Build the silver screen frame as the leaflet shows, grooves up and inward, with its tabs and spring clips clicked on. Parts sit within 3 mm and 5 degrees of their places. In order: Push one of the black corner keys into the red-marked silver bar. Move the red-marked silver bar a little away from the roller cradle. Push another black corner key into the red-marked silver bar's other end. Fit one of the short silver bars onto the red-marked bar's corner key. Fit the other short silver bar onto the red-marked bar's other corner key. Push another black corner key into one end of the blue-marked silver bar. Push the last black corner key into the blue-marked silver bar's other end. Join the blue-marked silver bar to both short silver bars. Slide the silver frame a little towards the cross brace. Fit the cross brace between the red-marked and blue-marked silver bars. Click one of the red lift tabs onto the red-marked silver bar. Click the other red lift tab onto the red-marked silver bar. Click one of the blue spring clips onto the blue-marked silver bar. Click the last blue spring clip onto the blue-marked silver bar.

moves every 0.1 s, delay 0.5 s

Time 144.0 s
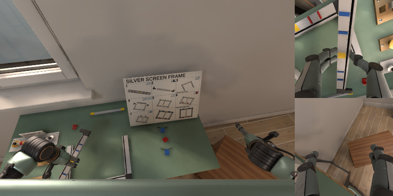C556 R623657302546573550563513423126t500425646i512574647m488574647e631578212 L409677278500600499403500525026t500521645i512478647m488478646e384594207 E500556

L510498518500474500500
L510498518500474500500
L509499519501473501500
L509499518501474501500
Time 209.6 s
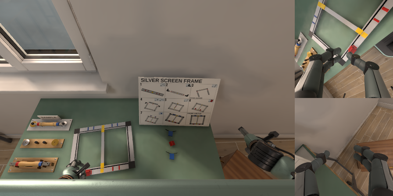C556 R623657302546573550563513423054t500458646i512529647m488529647e631578212 L427670268488591539561538430012t500515646i512486646m488486646e420591172 E500556

Rt500504500i500499500m500499500 B496511503
Rt500508498i500493499m500493499 B493522506
Rt500498501i500503501m500503501 L496501499501500499500 B489532510
Rt500500501 B486541512
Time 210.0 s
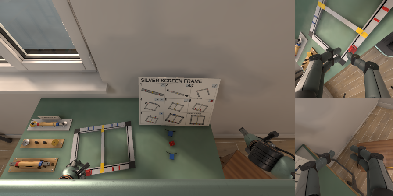C556 R623657302546573550563513423034t500471646i512522647m488522647e631578212 L427670268488591539561538430012t500515646i512486646m488486646e420591172 E500556

Rt500498501 B483549514
B482554516
B480559518
B479561518
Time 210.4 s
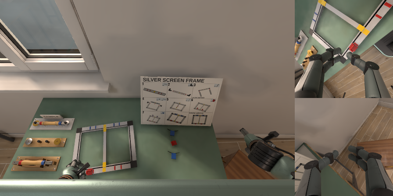C556 R622658302546574550563513423023t500478645i512518646m488518646e628578211 L426670268487591539561538430012t500515646i512486646m488486646e417591172 E500556

B478564519
B478562519
L498500499 B479560519
B480557518
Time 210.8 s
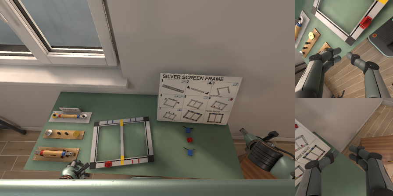C556 R623657302546573550563513423025t500478645i512520646m488520646e628578212 L427671268488591540561538431012t500515646i512486646m488486646e417590171 E500556

B482552516
B484546513
B487538511
B491529509
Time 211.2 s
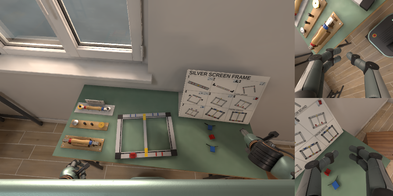C556 R623657302546573550563513423025t500478645i512521646m488521646e631578212 L428670268488591540561538431012t500515646i512486646m488486646e420590172 E500556

B494519506
B497509502
hold
hold
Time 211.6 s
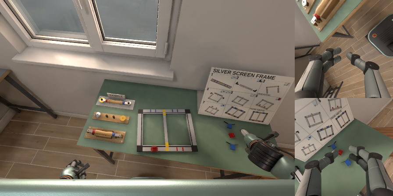C556 R623657302546573550563513423025t500478645i512521646m488521646e632578212 L428671268488591540561538431012t500515646i512486646m488486646e420590172 E500556

hold
hold
hold
hold
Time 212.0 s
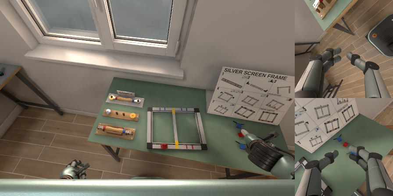C556 R623657302547573550563512423025t500478645i512521646m488521646e632578212 L428671269488591540561538431012t500515646i512486646m488486646e421590173 E500556

hold
hold
hold
R501499508501505505500
